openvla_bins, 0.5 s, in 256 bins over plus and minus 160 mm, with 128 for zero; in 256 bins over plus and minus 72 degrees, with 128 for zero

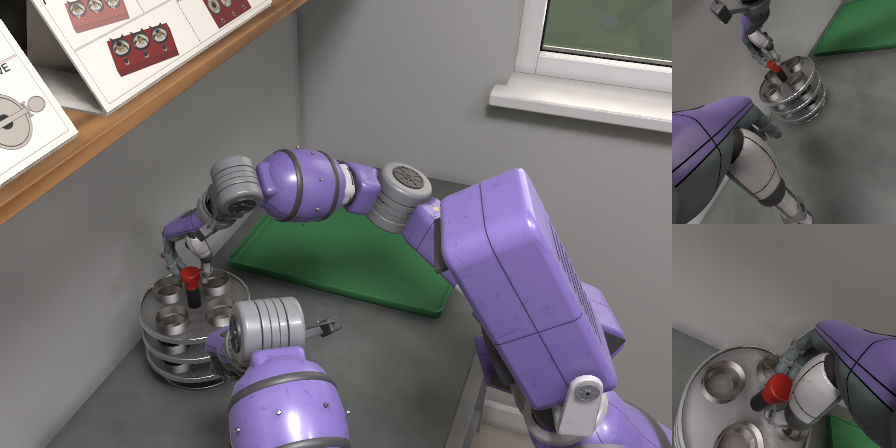R -244 81 1211, 1 82 57, -87 -28 41, 38, tips 16 20 124, 24 73 125, 7 74 126, -10 42 57. L -117 219 964, 0 82 57, 54 48 -69, 65, tips 15 8 124, 15 -100 126, 6 -44 74, -10 -40 66. Base. Camera 952, 0 -82 -57

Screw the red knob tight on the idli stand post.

128 128 128 128 49 74 74 127 132 128 127 125 128 128 123 128 128 127 133 128 128 128 128 128 128 173 128 128 128 128 128 128 128 128 128 128 128 128 128 128 128
